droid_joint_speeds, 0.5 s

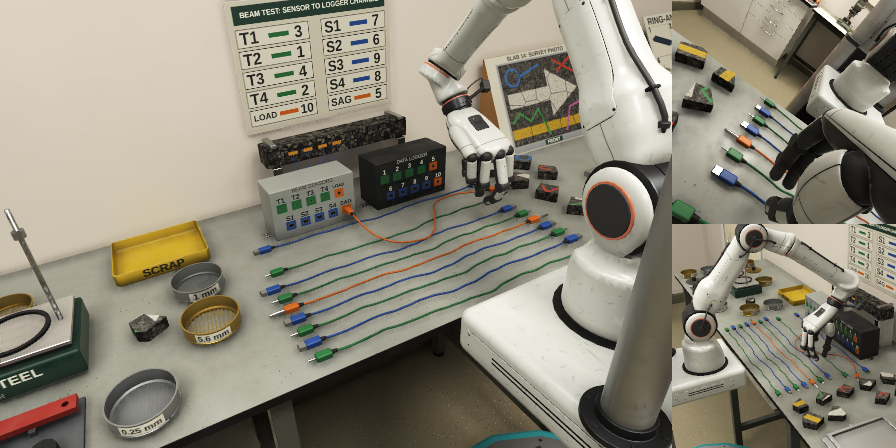R joints 11 30 97 -43 109 138, 477 -132 68, -1 -3 -100, -100 0 1, 19, tips 22 46 177, 33 86 178, 9 87 178, -14 57 94, -30 55 84. Torso joints 468. Base. Camera -234 552 539, 80 -34 -49, -44 -90 -9

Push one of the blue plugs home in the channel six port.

[0.14, 0.10, -0.05, -0.04, -0.09, -0.06, 0.86, 0.000, 0.000, 0.000, 0.000, 0.000, 0.000, 0.000, 0.000, 0.000, 0.000, 0.000, 0.000, 0.000, 0.000, 0.000, 0.000, 0.000, 0.000, 0.000]
